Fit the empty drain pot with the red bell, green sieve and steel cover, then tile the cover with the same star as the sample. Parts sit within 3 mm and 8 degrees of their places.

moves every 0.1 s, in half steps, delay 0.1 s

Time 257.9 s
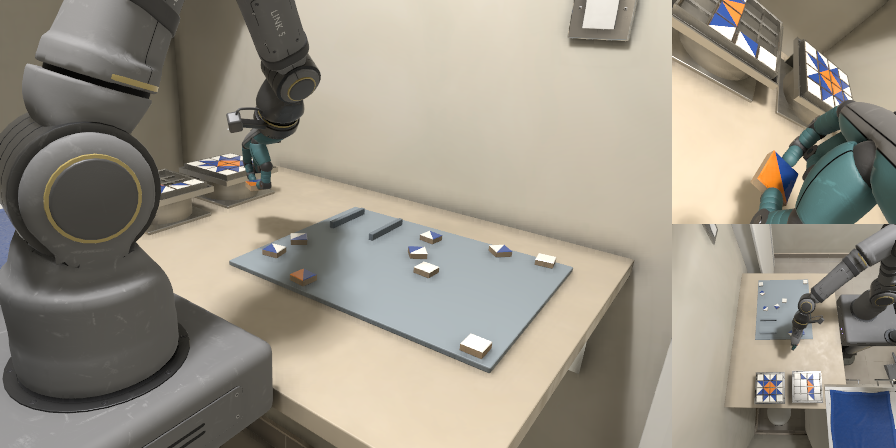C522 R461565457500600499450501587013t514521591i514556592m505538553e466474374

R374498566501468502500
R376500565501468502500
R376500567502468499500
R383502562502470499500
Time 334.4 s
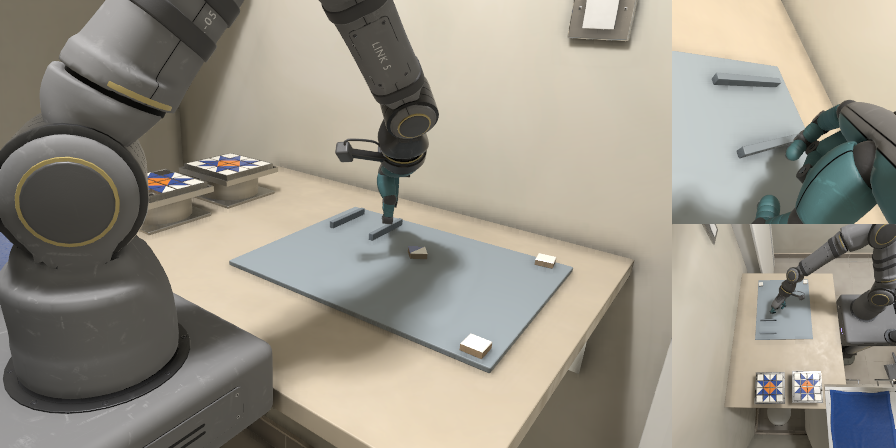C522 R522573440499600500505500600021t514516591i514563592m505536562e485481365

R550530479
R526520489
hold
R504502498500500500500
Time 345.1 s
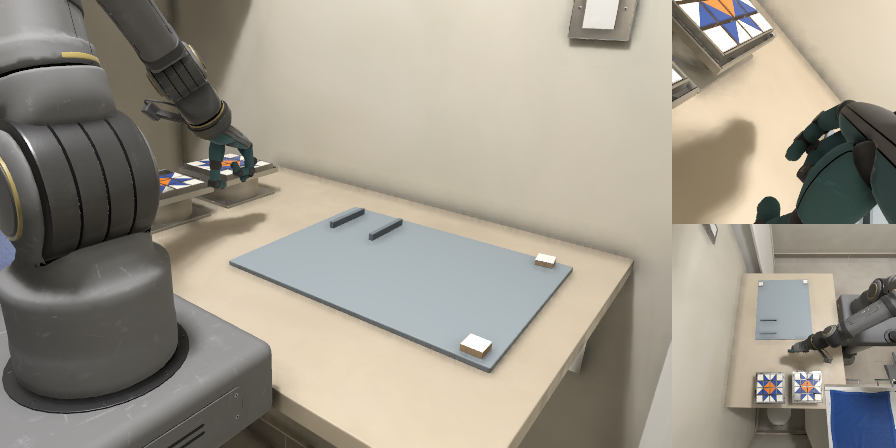C522 R459566458500600501559500581022t513516591i514563591m505537562e431473373

R636502473499496498500
R636502473
R636502473500496500500
R636502473
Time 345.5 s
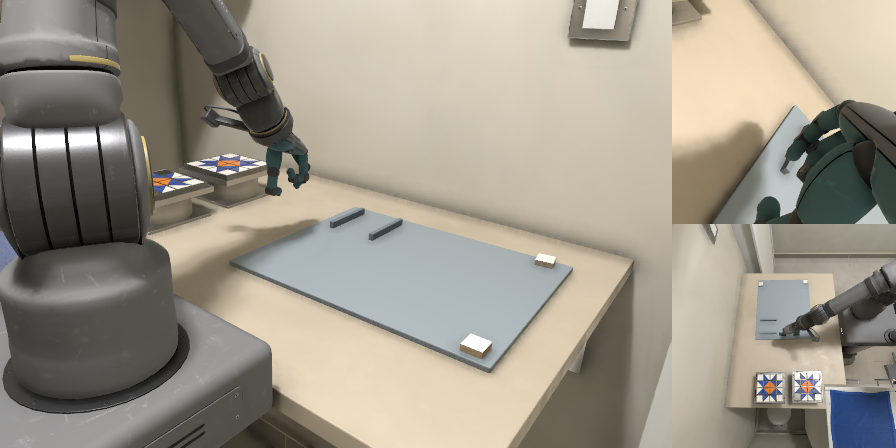C522 R481567453500600500557500582022t513516591i514563591m505537562e444471374

R638502472500496500500
R640504471
R640506471500496500500
R640506471
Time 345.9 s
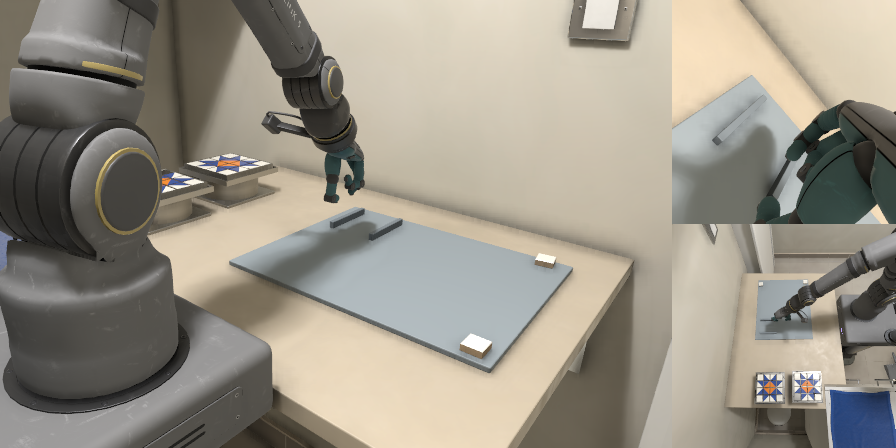C522 R507568448500600500555500584022t513516591i514563591m505537562e464473372

R640506471
R640506471502498499500e589534484
R639508470502496499500e587540485
R637510470e583548485
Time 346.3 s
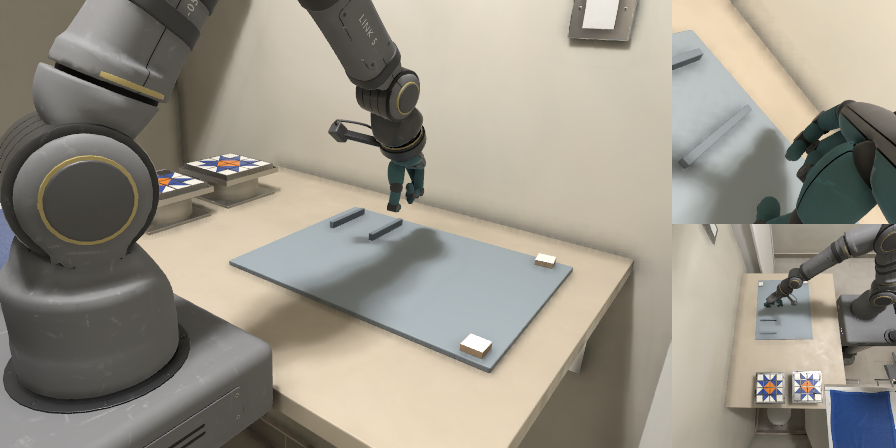C522 R530569443500600500554500584022t513516591i514563591m505537562e479478370

R637512470500496500500
R635514471500496500500
R635516471
R632520473
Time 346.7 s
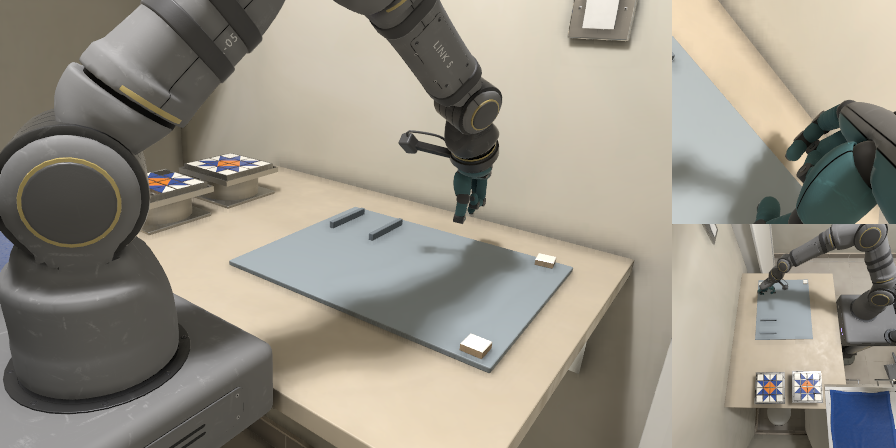C522 R550571439499600500552500586022t513516591i514563591m505537562e489486368

R622522475501498497500
R608524478501496497500
R582524483
R555524487
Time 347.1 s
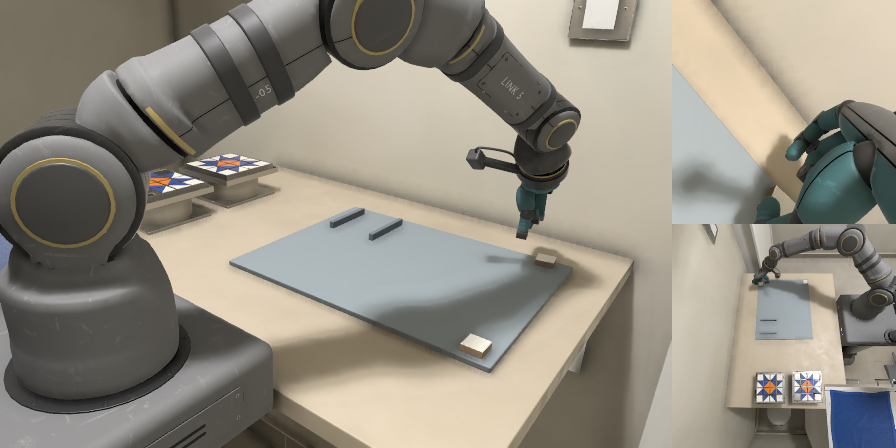C522 R573575434500600500550500587022t513516591i514563591m505537562e503503368

R530516494
hold
R504502500
hold
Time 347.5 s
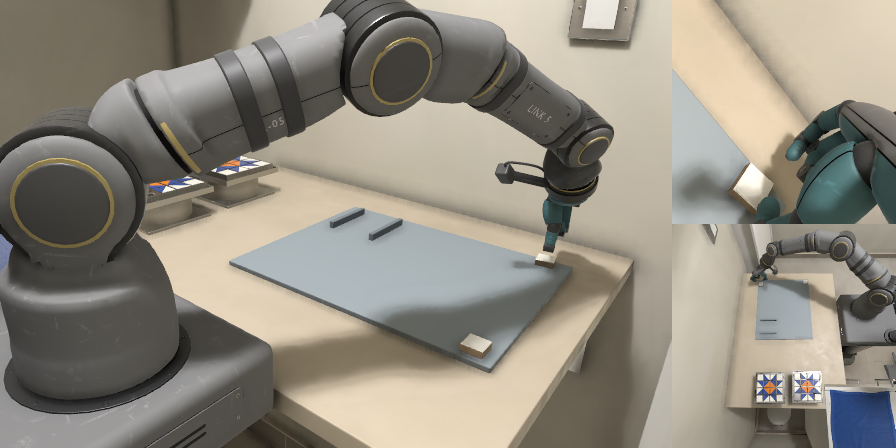C522 R578578433500600500549500587022t513516591i514563591m505537562e505507368

hold
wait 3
R497498499
hold
hold
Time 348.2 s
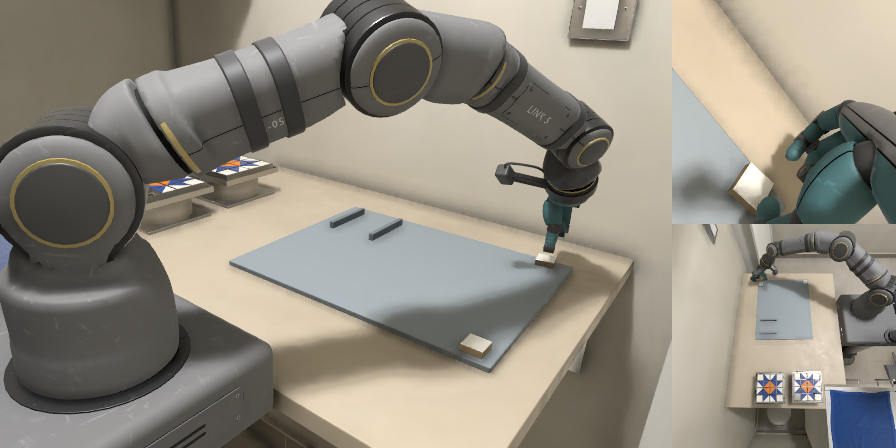C522 R578578433500600500549500587022t513516591i514563591m505537562e505507368

R498500501
hold
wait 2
R500508500
R500518500
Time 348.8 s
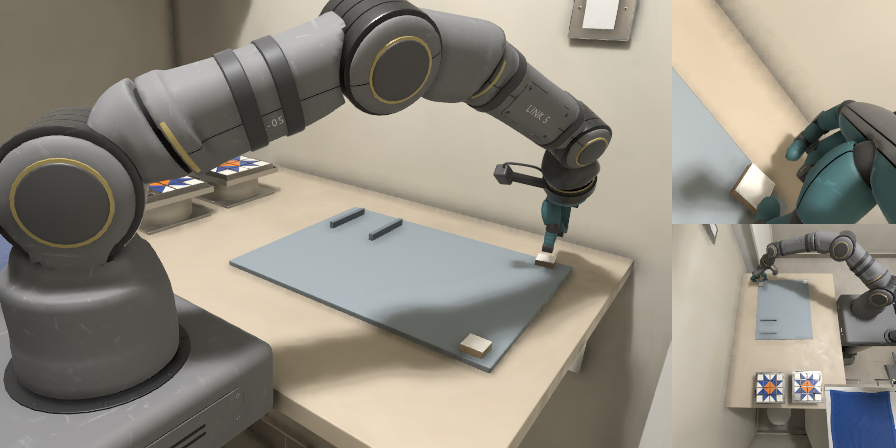C522 R578578433500600500549500587022t513516591i514563591m505537562e504507368

R500528500
R500530500
R500528500
R500522500
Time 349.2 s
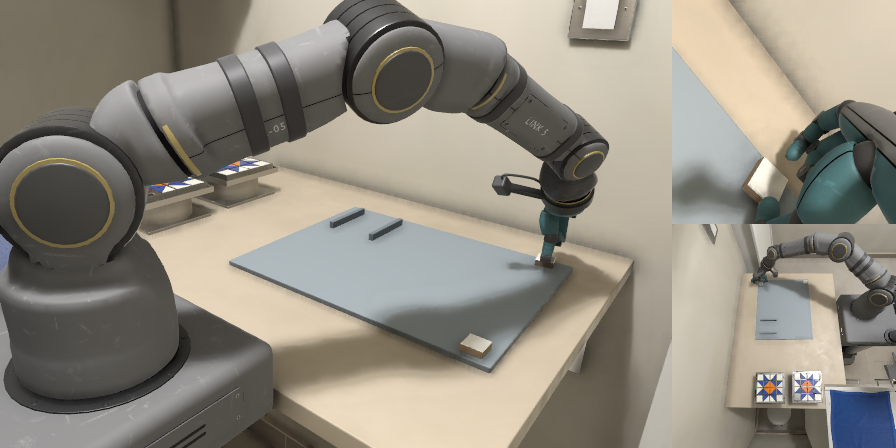C522 R578582433500600500549500587022t513516591i514563591m505537562e505508369

hold
hold
hold
Rt501503499i500498500
Rt501509500i501492501
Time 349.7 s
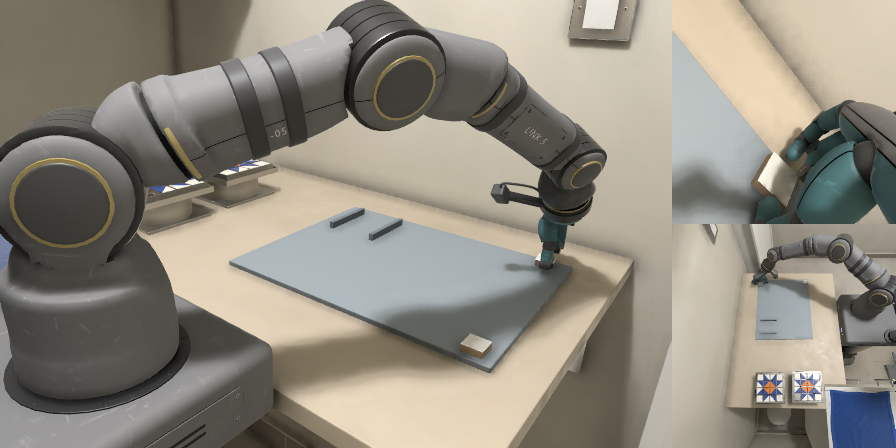C522 R578584433500600500549500587022t513516591i514563591m505537562e506510369

R500500500t501505500i500499500
Rt500503499i500498499m500500499
Rt500496500i500499500m500499500
Rt500498499i501495499m500500499
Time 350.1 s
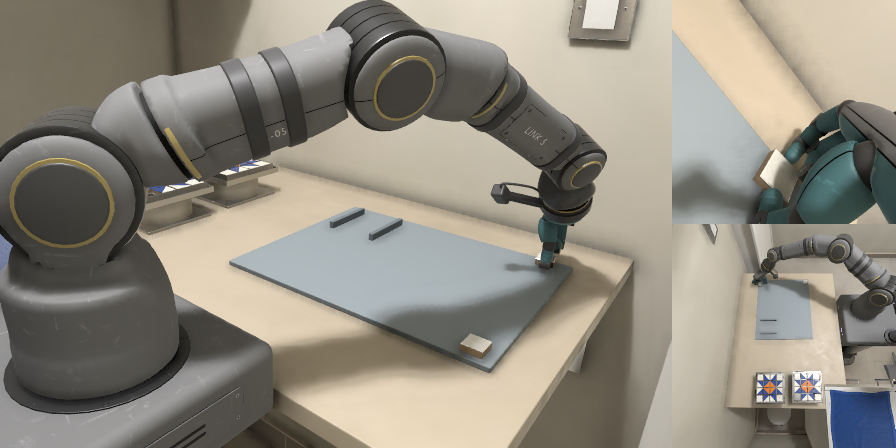C522 R578584433500600500549500587014t514521590i514559591m505537562e506510369

Rt500501499i501494499m500500497
Rt500501500i500499500m500500501
Rt500500501m500500501
Rt500502500i500498500m500500501
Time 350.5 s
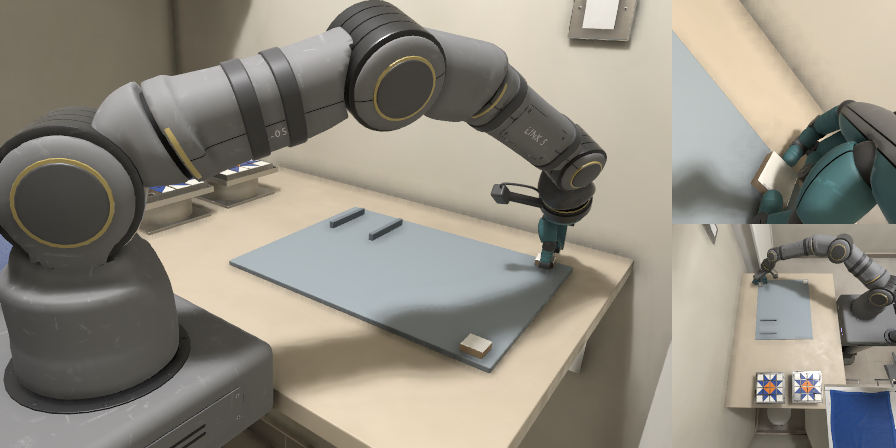C522 R578584433500600500549500587014t514520590i515556591m505537561e506510369

Rt500504499i501495498m500500497
Rt500505498i501494498
hold
Rt501506498i501493498m500500497
hold
Rm500500497
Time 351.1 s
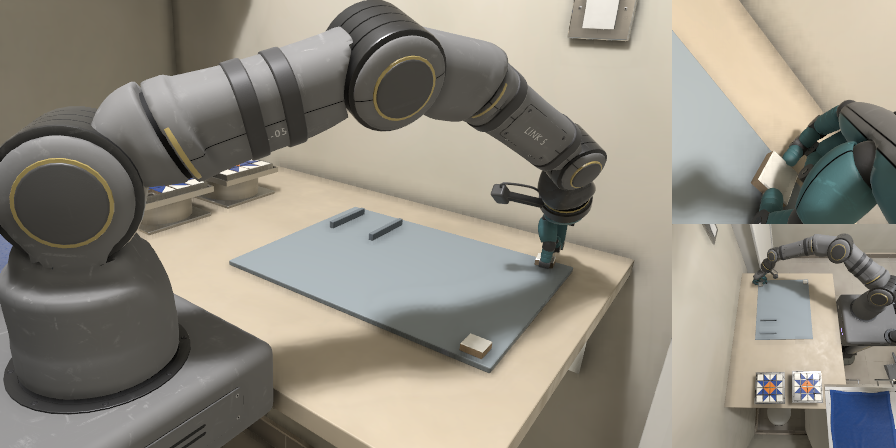C522 R578584433500600500549500587012t514521590i515556591m505537559e506510369

hold
Rm500500498
hold
R500494500m500500498
R498482501
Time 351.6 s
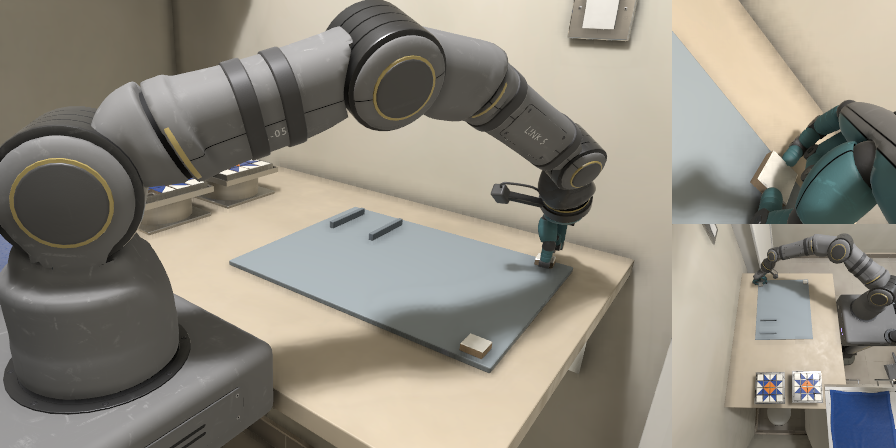C522 R578584433500600500549500587012t515521591i514556592m505537555e506510369

R486468504
R464454513m500501499
R436452523
R407454533498502501500
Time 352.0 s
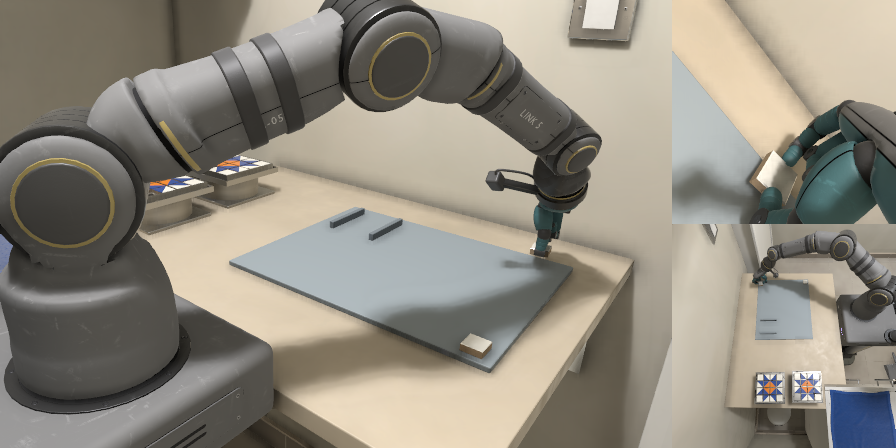C522 R574579434500600500549499587012t515521591i514556592m505537553e504506368

R386460539
R376466541499504503500
R371472544501504502500
R371476544
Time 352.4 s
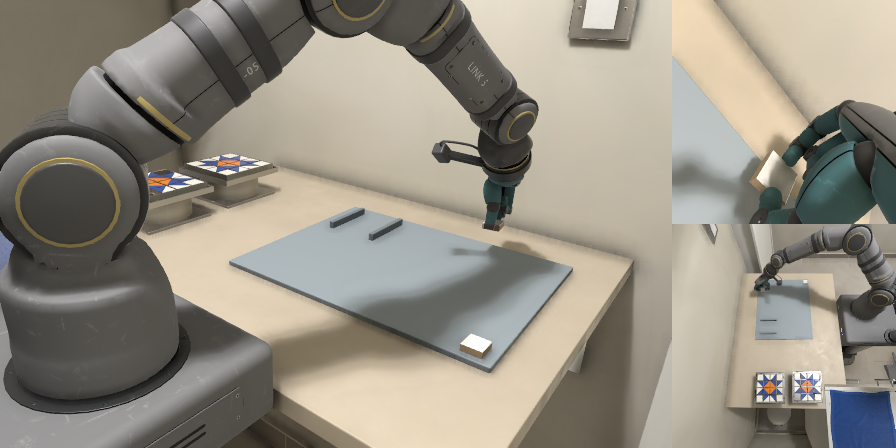C522 R553572442500600500551500586013t515522591i514556592m505538553e492489370

R371480544500504500500
R371482544
R371484544498504501500
R370484546
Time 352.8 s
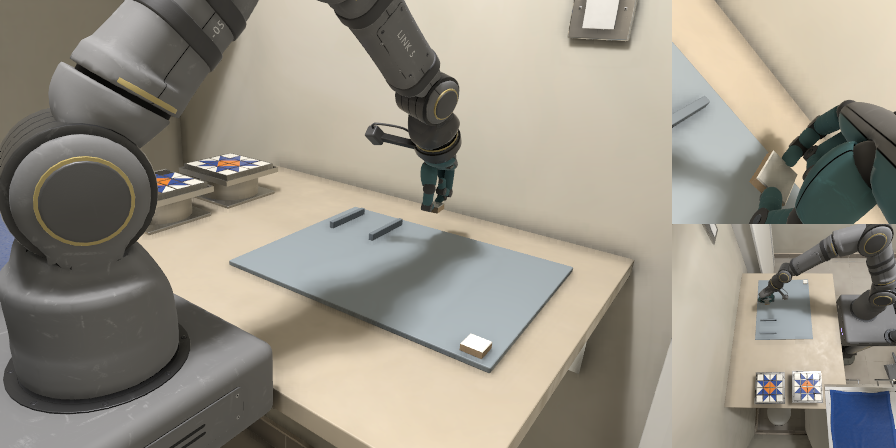C522 R531569449500600500553500585013t515522591i514556592m505538553e478480375

R370486546500504500500
R370488546
R370488546500504500500
R370488546t499505498
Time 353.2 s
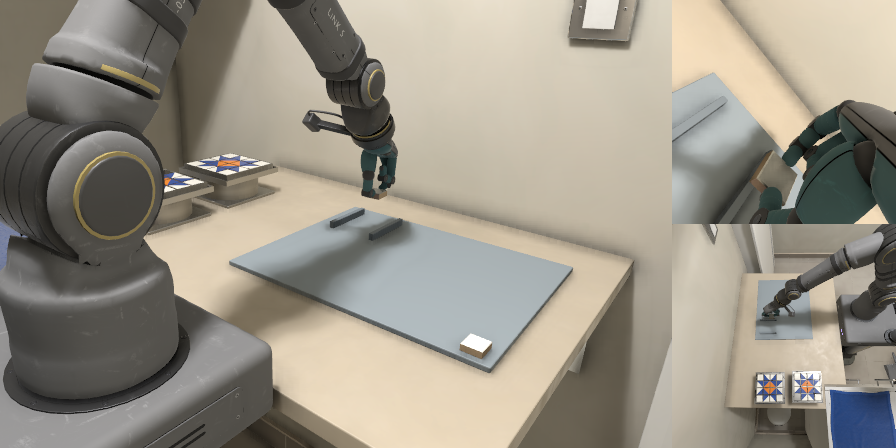C522 R512567457500600500555500584013t515522591i514556592m505538553e467476378

R369490544
R367490545500502500500
R367492545501504502500
R368492547
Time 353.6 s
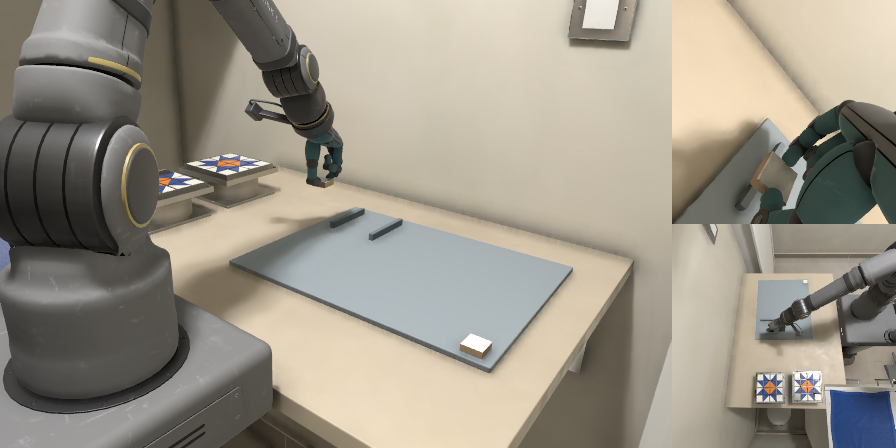C522 R490566464500600500556500583013t514522591i514556592m505538553e452475382

R368494547500504500500
R368496547
R368496547500504500500
R369496544
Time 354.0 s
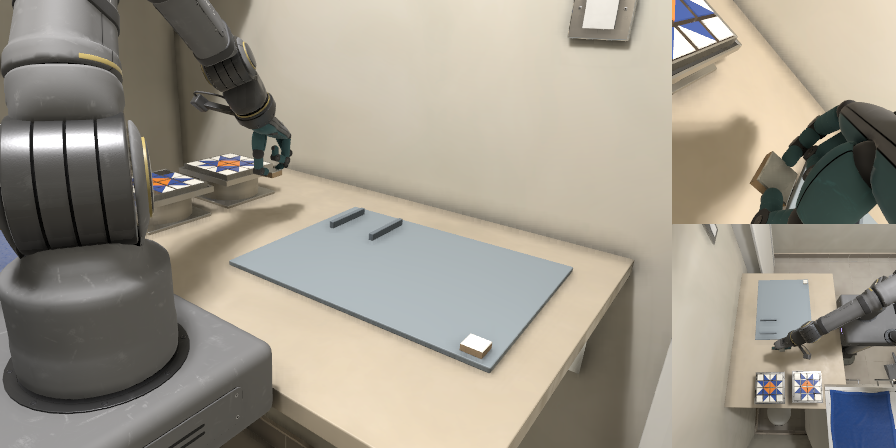C522 R468565473500600500558500582013t514522591i514556592m505538553e438477385

R369498544500504500500
R369498544
R369500544500504500500
R371502544
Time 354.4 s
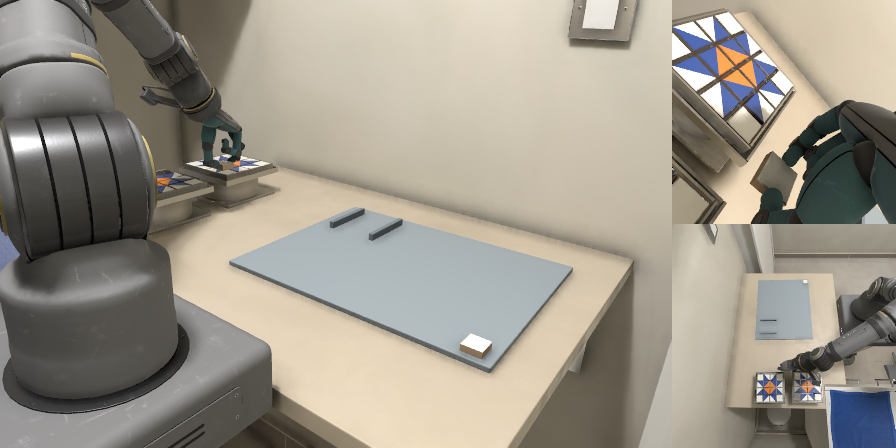C522 R446564481500600499560500580013t514522591i514556592m505538553e427482388

R378504540501502502500
R390506538501502502500
R411510531
R433512522
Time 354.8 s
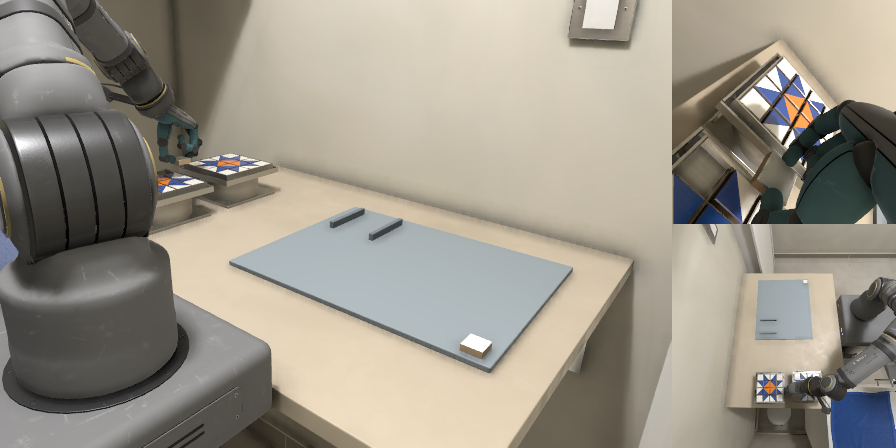C522 R425565488500600499561500579013t514522591i514556592m505538553e419490392

R458512513
hold
hold
hold
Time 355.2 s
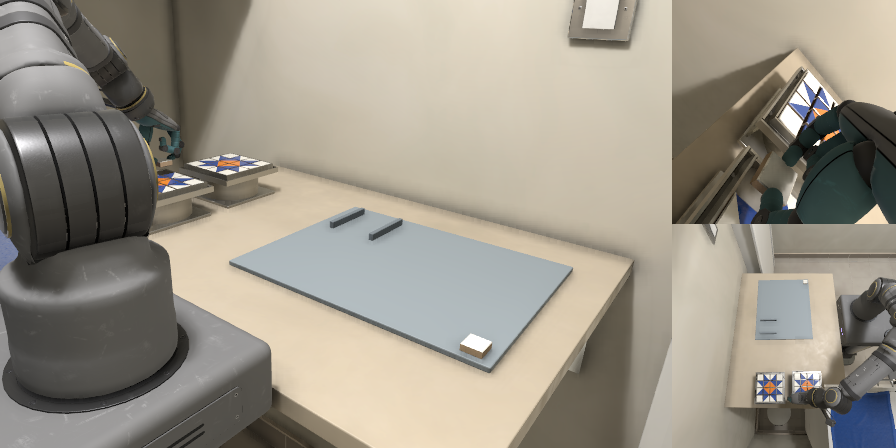C522 R418567491500600499561501579013t514522591i514556592m505538553e416495394

R503498501502502499500
hold
hold
hold
hold
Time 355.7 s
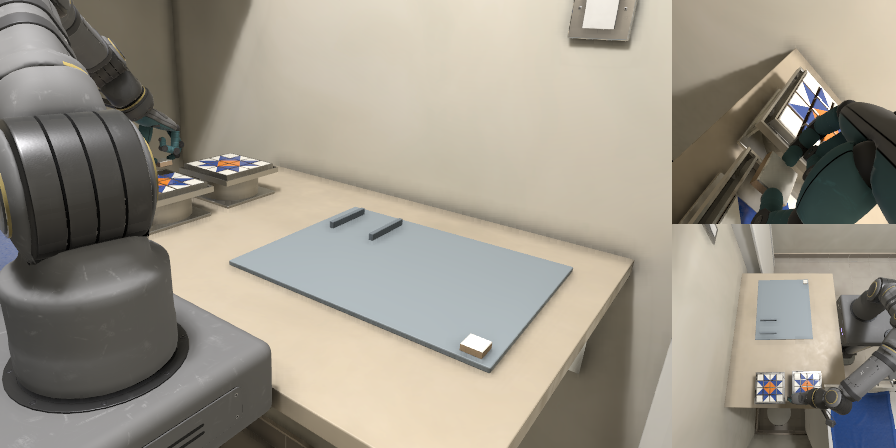C522 R418567491500600500562500579013t514522591i514556592m505538553e415496394

hold
R504498498
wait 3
R504506498
R503512497
R501516497498502501500
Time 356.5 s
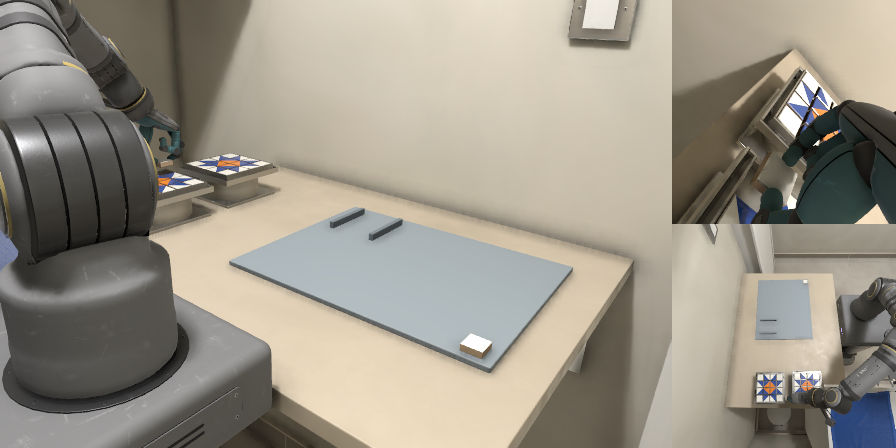C522 R418567491500600500562500579013t514522591i514556592m505538553e415495394

R502518499
R502516499
R502512499t500504498i501494497
R502506499t500501499i500498499
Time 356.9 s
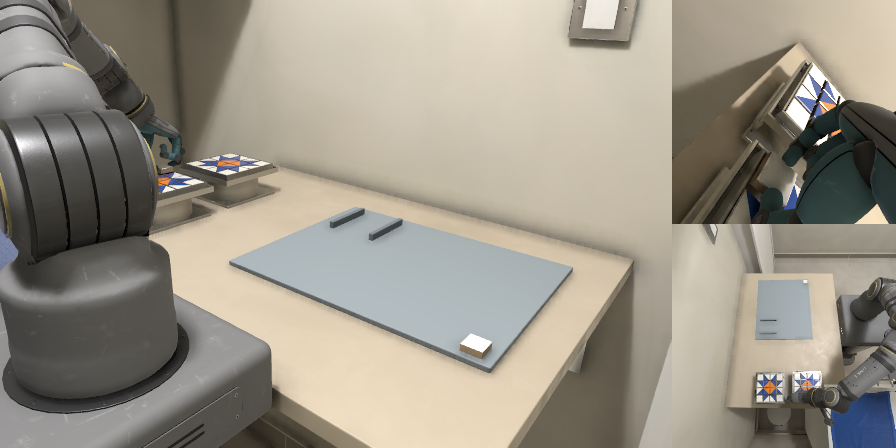C522 R418570491500600500563500578013t514522591i514556592m505538553e415497395

Rt500499500i500501500
Rt500498500
Rt500497500i500502500
Rt500497500i500503500
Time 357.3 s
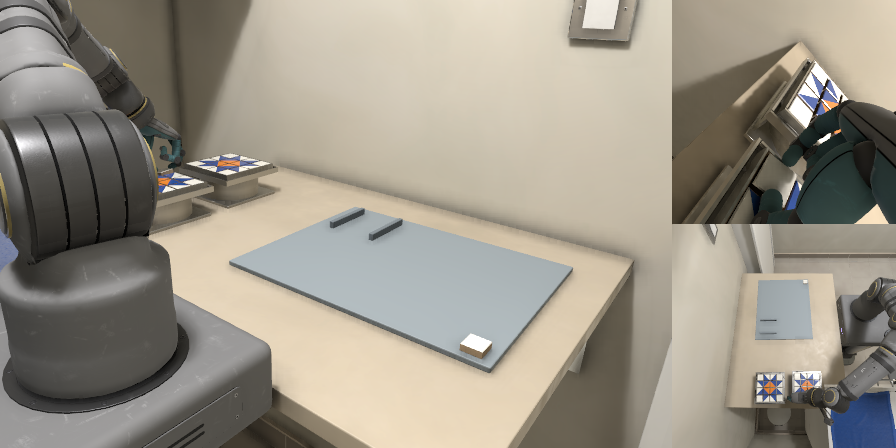C522 R418571491500600499563500578014t514520591i514556592m505538553e415497395

Rt499497500i499505500m500499503
Rt500498500m500499504
Rm500500505
Rm500500505
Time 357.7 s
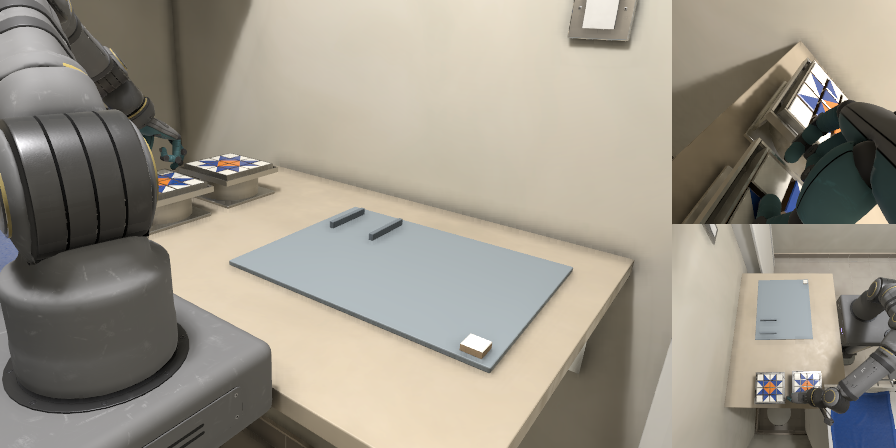C522 R418571491500600499563500578019t513517591i514561592m505537556e415497395

Rm500500505
hold
hold
R507490497m500500501
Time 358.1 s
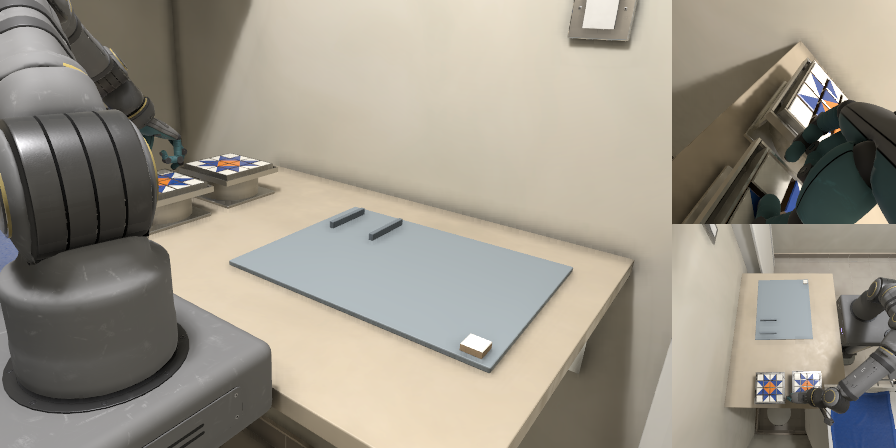C522 R418571491500600499563500578020t514517591i514562592m505537561e415497395

R518482492t500499500i500501500
R543478484
R570482475
R597486463
